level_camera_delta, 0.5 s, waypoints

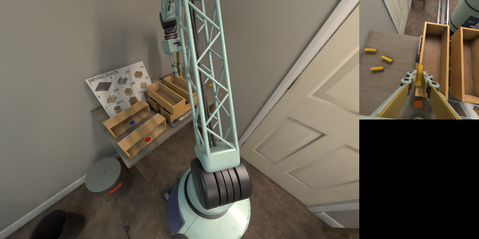R -11 488 886, 19 96 -21, -73 -1 -69, 17. Base. Camera 690, 0 76 65, 100 0 0

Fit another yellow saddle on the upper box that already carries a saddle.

R500500500500499500515 B500500500
